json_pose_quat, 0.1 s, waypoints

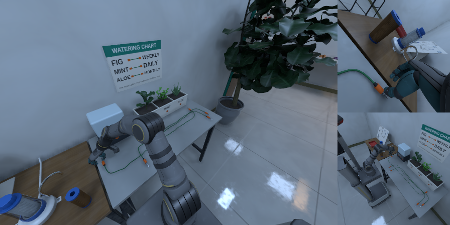R 514 192 58, 19 1 -98, 2 100 2, 25, tips 13 21 104, 18 58 105, 4 59 105. Base. Camera 5 103 689, 59 -50 -63, -65 -76 0
{"arm": {"position": [0.514, 0.192, 0.058], "rotation": [0.095, 0.013, 0.995, 0.008], "gripper": 0.025, "thumb": [0.013, 0.021, 0.104], "index": [0.018, 0.058, 0.105], "middle": [0.004, 0.059, 0.105]}, "base": [0.000, 0.000, 0.000]}

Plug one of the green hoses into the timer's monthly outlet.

{"arm": {"position": [0.514, 0.193, 0.058], "rotation": [0.098, 0.013, 0.995, 0.007], "gripper": 0.028, "thumb": [0.013, 0.019, 0.104], "index": [0.018, 0.060, 0.105], "middle": [0.004, 0.060, 0.105]}, "base": [0.001, 0.000, 0.000]}
